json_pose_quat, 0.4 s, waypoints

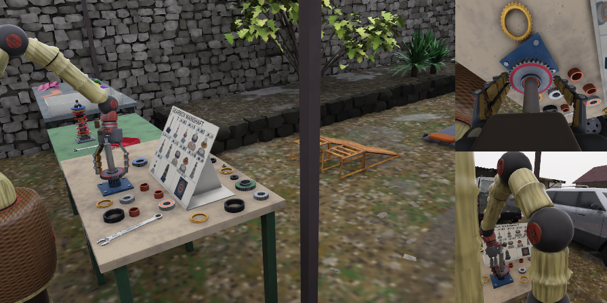R 475 43 76, -15 -27 -95, 87 -48 0, 104. Base. Camera 319 -1499 670, 38 86 -35, 90 -43 -7
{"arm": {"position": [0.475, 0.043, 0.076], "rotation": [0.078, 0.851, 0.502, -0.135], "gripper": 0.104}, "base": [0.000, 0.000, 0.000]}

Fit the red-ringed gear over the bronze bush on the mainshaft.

{"arm": {"position": [0.474, 0.043, 0.071], "rotation": [0.076, 0.851, 0.502, -0.136], "gripper": 0.116}}
